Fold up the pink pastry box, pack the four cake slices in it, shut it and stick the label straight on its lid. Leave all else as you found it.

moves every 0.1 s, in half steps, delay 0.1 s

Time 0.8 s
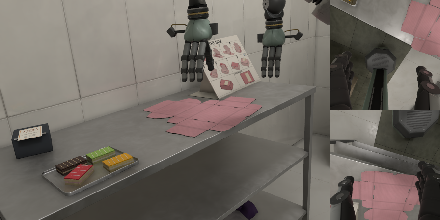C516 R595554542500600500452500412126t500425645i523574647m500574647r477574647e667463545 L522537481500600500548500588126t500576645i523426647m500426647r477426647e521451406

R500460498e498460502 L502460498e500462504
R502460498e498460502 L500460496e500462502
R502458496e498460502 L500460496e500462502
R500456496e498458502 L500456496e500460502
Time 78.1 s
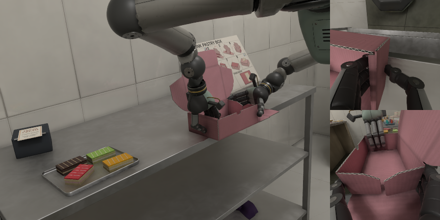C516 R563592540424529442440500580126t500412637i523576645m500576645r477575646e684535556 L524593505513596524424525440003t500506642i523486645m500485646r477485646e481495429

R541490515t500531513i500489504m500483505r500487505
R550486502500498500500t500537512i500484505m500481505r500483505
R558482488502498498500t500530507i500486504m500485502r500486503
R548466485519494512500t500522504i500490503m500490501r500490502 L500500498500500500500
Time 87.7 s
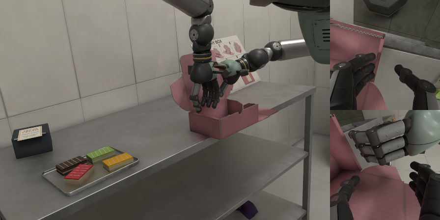C516 R533560526410524463478403491098t500440645i523555647m500555647r477556647e674537558 L525572506497600507432503426040t500529645i523473646m500472647r477472647e488471446

R599512529500494498500t500506500i500488500m500489500r500489500 L520504559508516501500
R599512529500494498500t500507500i500488500m500489500r500489500 L520502557510516503500
R599514529502494498500t500508500i500488500m500489500r500489500 L520502557510516503500
R600514527502494498500t500509500i500489500m500489500r500489500 L518504552508514501500e520502534
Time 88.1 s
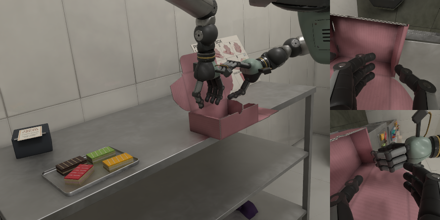C516 R555563533412526460476403489078t500446645i523542647m500542647r477544647e694526556 L530573520497599513424506435040t500529645i523473646m500472647r477472647e492473455

R599514529500496498500t500510500i500489500m500488500r500489500 L511502531506508501500
R592512526500496498500t500510500i500495500m500495500r500489500 L503500508
R555506514t500510500i500495500m500495500r500495500
R518502502t500510500m500497500r500496500
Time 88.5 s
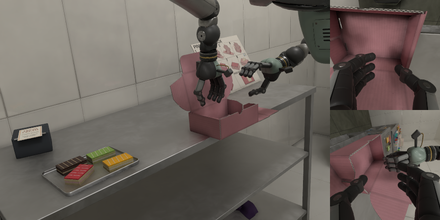C516 R574566539413527458476404488059t500457645i523533647m500533647r477532647e706513554 L531573524497599516422507438040t500529645i523473646m500472647r477472647e494472458

Rt500510500
Rt500502499i500498499m500497499r500496499
Rt500511497i500493498m500492498r500492498
Rt500502500i500499500m500499500r500499500
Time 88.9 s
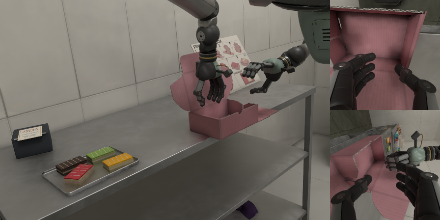C516 R574566539414527458475404488047t500464645i523529646m500529646r477528646e706513554 L531573524497599516422507438040t500529645i523473646m500472647r477472647e494472457

Rt500503500i500499500m500499500r500501500 L500498496
R500498496t500501501i500503501m500503501r500504501 L499498494
Rr500502500 L499498494
hold
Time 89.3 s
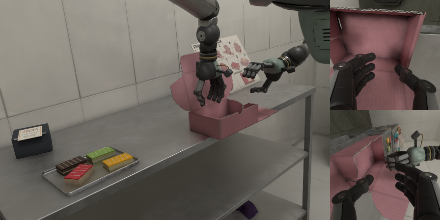C516 R574566539414527458475404488044t500468645i523529646m500529647r477530647e706513554 L531573524497599516422507438040t500529645i523473646m500472647r477472647e494472457

R500500496
hold
R516508498502502502500 L502512498
R550526502502506504500 L508542503
R576542504501510508500 L511564505500498500500
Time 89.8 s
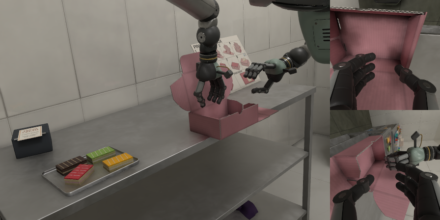C516 R581570540412526461477403488044t500468645i523530647m500529647r477530647e709510552 L532579524497599515422507438040t500529645i523473646m500472647r477472647e494475459

R584548507503510508500 L513572508
R584548505503510508500 L511566507500498500500
R584546503503512510500 L508554505500498500500e512532519
R584546503503512510500 L502542500
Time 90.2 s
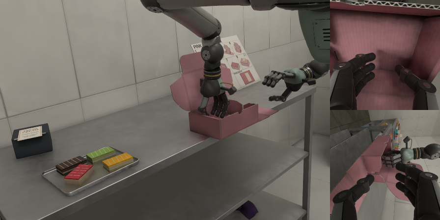C516 R597579541408521468482402488044t500468645i523530647m500529647r477530647e715504549 L534592526497599515423507437040t500529645i523473646m500472647r477472647e496485464

R584548503501510508500 L502532498
R566538503501508506500 L500526496
R532518502 L498522498
R506504499 L498524496t500501501
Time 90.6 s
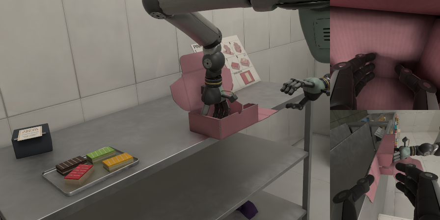C516 R611587543405516473486402488044t500468645i523530647m500529647r477530647e717504547 L535596526496599515423507437040t500529644i523473646m500472647r477472647e497488465

L498526496i500499501
R496500500500500500500
Lt500500501m500501500r500501500
Lt500496500i500501501m500503499r500503499
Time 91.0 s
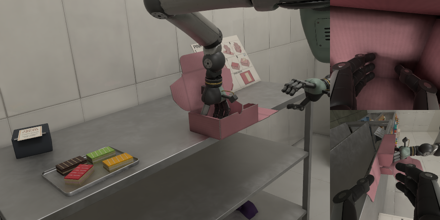C516 R611587542405516474487402488044t500468645i523530647m500529647r477530647e717505547 L535596526496599514423506436039t500529644i523472645m500472647r477472647e498488465

R498498500 Lt500493499i500503500m500505499r500505499
hold
R496498504
Lt500495500i500503501m500501500r500501500
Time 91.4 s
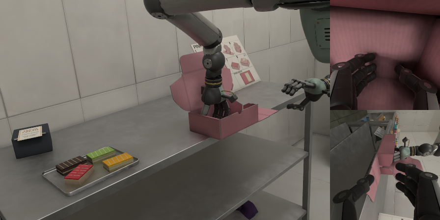C516 R611587543405516474486402488044t500468645i523530647m500529647r477530647e717505547 L534596526496599514423506436035t500528643i523472645m500476646r477476646e498488465

Lt500496500i500502501m500499500r500499500
R498498500 Lt500497500
Lm500498500r500498500
hold
R495532493
R487578487498502500500 Lt500495500m500501500r500501500
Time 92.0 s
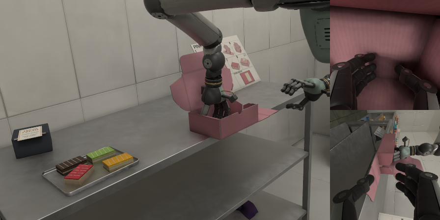C516 R610589543405516474486402488044t500468645i523530647m500529647r477530647e716507546 L534596526496599514423506436036t500529643i523472645m500475646r477475646e498488465

R483604486498502502500e471600487 Lt500494500i500503501
R481608490498502504500 Lt500493500m500502500r500502500
R474598499
R469586511498500500500 Lt500495500
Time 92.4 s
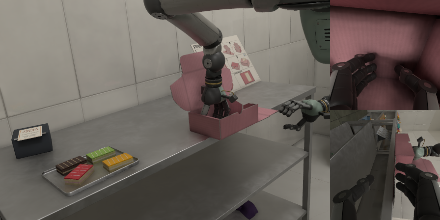C516 R606612541404513474489401490044t500468645i523530647m500529647r477530647e709530542 L534596526496599514423506436034t500528644i523472645m500476646r477476646e498488465

R458552530500500498500 Lt500496500i500503501m500499500r500499500
R451516545503502494500 Lt500498500i500502501m500498500r500498500
R462474538505502492500
R480442520507500491500t500499500m500501500r500501500 Lt500499501i500501501m500498501r500498501
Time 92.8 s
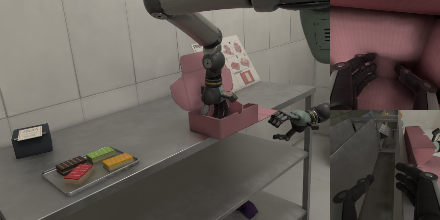C516 R597617548405516475487401489044t500468645i523530647m500529647r477530647e702535544 L534596526496599514423506436036t500529643i523472645m500475646r477475646e498488465

R489424509510496487500t500497500i500503500m500504500r500503500 Lt500497500i500501501m500499500r500499500
R490420503510492485500r500504500 Lt500494500i500503501m500501500r500501500
R481420504508484479500r500504500
R471422505509476473500t500499500i500501500m500501500r500501500
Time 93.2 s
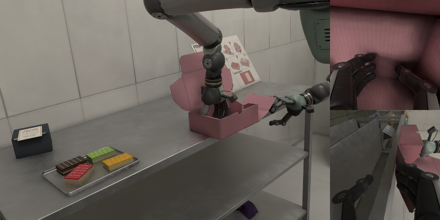C516 R595601550409529470476405481047t500466645i523532647m500531647r477533646e708519550 L534596526496599514423506436036t500529644i523472645m500475646r477475646e498488465

R463430508507472477500t500496500i500503500m500505500r500503500
R454440511502474484500t500499500i500502500m500502500r500499500 Lt500495500
R449450508495478489500t500496500i500506500m500504500r500503500 Lt500496500i500502501
R447456504493480491500t500494500i500510500m500506500r500506500 Lt500497500m500499500r500499500
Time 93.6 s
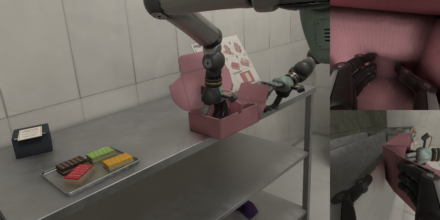C516 R586588551421541455468409474052t500465645i523533646m500534647r477534646e703514556 L534596526496599514423506436035t500528644i523472645m500475646r477475646e498488465

R451464492497486494500i500511500r500506500 Lt500498501
R454470479501494494500i500510500m500504500r500504500e472502517 Li500501501
R457474469
R457474467500498496500t500501500i500504500m500499500r500499500 Lt500497500i500502501
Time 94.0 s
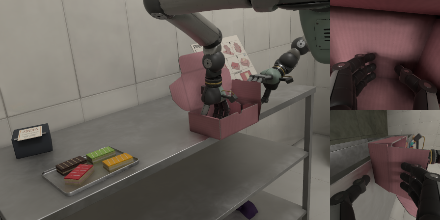C516 R576581547426544449466410472062t500459645i523542646m500539647r477539646e696515560 L534596526496599514423506436036t500528644i523472645m500474646r477474646e498488465

R461484467505498492500t500502500i500499500
R461494469509500489500t500507499i500495500m500497500r500497500
R465504472514500481500t500515498i500491500m500493499r500493499 Lt500496500
R468512476521500472500t500525494i500486499m500487498r500487498 Lt500495500m500501500r500501500
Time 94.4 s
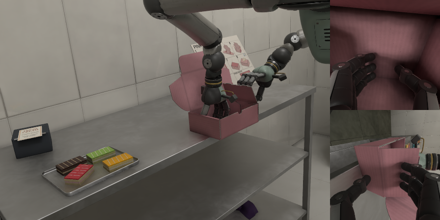C516 R569579541430553452459415466054t500465644i523539646m500537647r477536646e690517562 L534596526496599514423506436037t500529644i523472645m500474646r477474646e498488465

R474520479528500463500t500529491i500482498m500483497r500483497 Li500503501
R480526484533502457500t500494502i500496501m500500501r500500501
R485518488526500469500t500485504i500500501
R489510491512500485500t500479505m500508502 Li500502501
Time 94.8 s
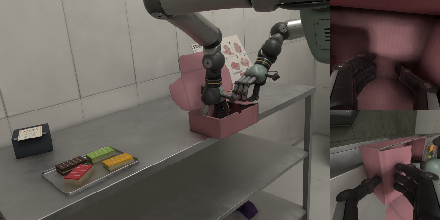C516 R565583539447578466440437451038t500474643i523531646m500529646r477529646e677518567 L534596526496599514423506436036t500529644i523472645m500475646r477475646e498488465

Rt500484503i500503501 Lt500496500
Rt500492501m500501500 Lm500499500r500499500
R500502498t500499500m500499500r500499500 Lt500497501
R496506496507500495500t500505500i500499500m500495500r500496500 Li500501501
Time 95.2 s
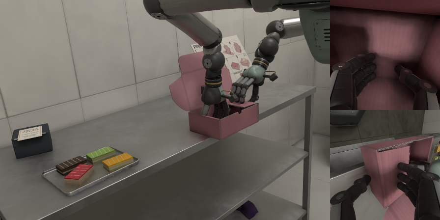C516 R565584538449579467438439450054t500461645i523534647m500533647r477532647e675518567 L534596526496599514423506436036t500529644i523472645m500475646r477475646e498488465

R495512491513502487500m500495500r500495500
R493516491518502482500t500505500i500499500m500499500r500495500
R494518495518500480500t500506500r500495500
R496520498517500478500t500506500r500501500
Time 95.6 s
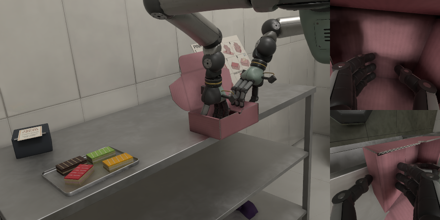C516 R564588537460589478431455443046t500467645i523533647m500531647r477527647e666519569 L534596526496599514423506436036t500528644i523472645m500474646r477474646e498488465

R498520498517500478500t500506500r500501500e437494509 Lt500498501
R500520500514500481500t500506500e443490508 Lt500499501m500499500r500499500
R502520502512500483500t500503499i500498500m500498500e451488507
R504518502512500485500t500505498i500496499m500496499r500496499e457486505
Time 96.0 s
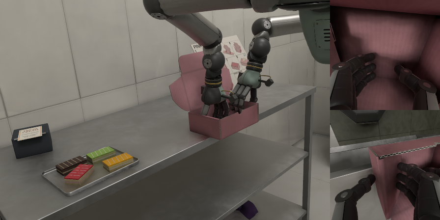C516 R565591537470595487427469440041t500472645i523533647m500531647r477530647e655517570 L534596526496599514423506436037t500528644i523472645m500474646r477474646e498488465

R504514504509500489500t500506498i500495499m500495499r500495499e466488502
R504512504505500492500e478490502 Lt500498500
R506508505502500496500t500504499m500496500r500496500e490486503 Li500502501m500501500r500501500
R508504505500500502500t500504499i500497500m500496500r500495500e514490504 Lt500497500
